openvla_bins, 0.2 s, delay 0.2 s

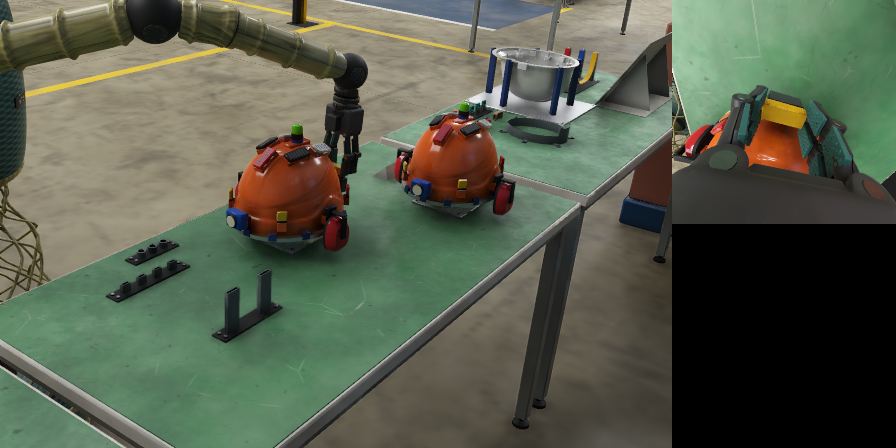R 7 -148 2015, -11 92 38, 75 33 -58, 52. Base. Camera 875, 5 -90 -43

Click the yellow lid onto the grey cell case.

127 131 129 128 128 128 98 128 128 128
